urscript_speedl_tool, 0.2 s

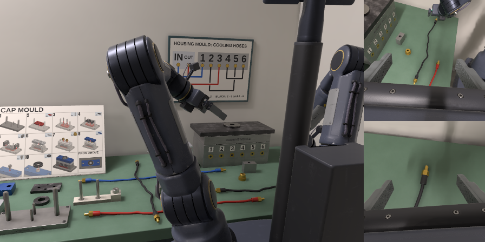R 560 444 1064, 58 75 31, 48 0 -88, 110. L 110 208 941, 75 56 35, 45 -3 -90, 110. Base. Camera 526, 1 25 97, 100 -4 0

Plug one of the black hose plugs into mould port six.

speedl(in_tool([-0.010, -0.003, 0.047, -0.05, 0.00, 0.05]), a=5) # right
rq_move(93) # right
speedl(in_tool([0.000, 0.000, 0.000, 0.00, 0.00, 0.00]), a=5) # left
rq_move(0) # left
set_base([0.000, 0.000, 0.00])
